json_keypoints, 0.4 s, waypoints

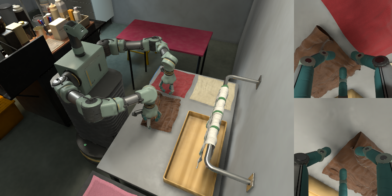R 549 -133 850, 0 0 -100, -26 97 0, 59, tips 0 -37 147, 33 19 147, -32 19 147. L 557 153 851, 0 0 -100, 19 98 0, 39, tips 0 28 146, 23 -14 147, -23 -14 147. Base. Camera 839 -732 1769, -31 61 -73, 91 41 -4
{"right": {"points": [549.3, -132.8, 970.1, 559.6, -170.9, 850.0, 539.0, -94.4, 850.1], "thumb": [0.0, -37.5, 147.0], "index": [32.8, 18.7, 146.6], "middle": [-32.4, 19.0, 146.5]}, "left": {"points": [556.5, 153.1, 971.3, 562.3, 182.0, 851.3, 550.9, 124.3, 851.3], "thumb": [0.0, 27.8, 146.5], "index": [23.5, -13.7, 146.6], "middle": [-23.5, -13.5, 146.9]}, "base": [0.0, 0.0, 0.000]}

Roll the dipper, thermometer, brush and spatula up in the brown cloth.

{"right": {"points": [568.7, -130.0, 969.0, 582.6, -167.0, 849.0, 554.4, -92.9, 849.1], "thumb": [0.0, -37.1, 146.9], "index": [31.8, 18.7, 146.6], "middle": [-32.4, 18.1, 146.5]}, "left": {"points": [571.2, 153.1, 971.3, 577.1, 181.7, 851.3, 565.7, 124.4, 851.4], "thumb": [0.0, 27.3, 146.4], "index": [22.8, -13.1, 146.5], "middle": [-23.0, -13.1, 146.9]}}
